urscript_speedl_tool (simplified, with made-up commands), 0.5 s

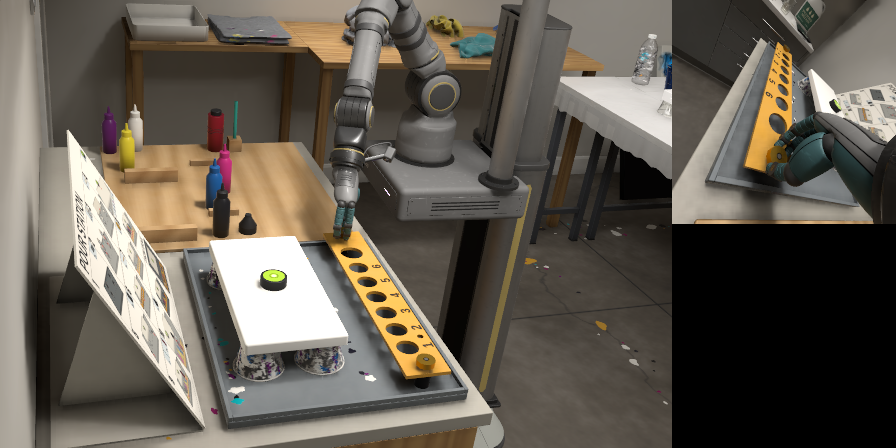R 83 682 1324, 0 100 0, -12 0 -99, 19, tips 13 23 104, 19 54 106, 3 53 105. Base. Camera 741, 5 45 89, 100 -10 0

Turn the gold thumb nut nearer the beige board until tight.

speedl(in_tool([0.000, 0.000, -0.001, 0.00, 0.00, 0.65]), a=5)
rq_move(243)
set_thumb([0.000, 0.000, 0.000])
set_index([0.000, 0.000, 0.000])
set_middle([0.000, 0.000, 0.000])
set_base([0.000, 0.000, 0.000])
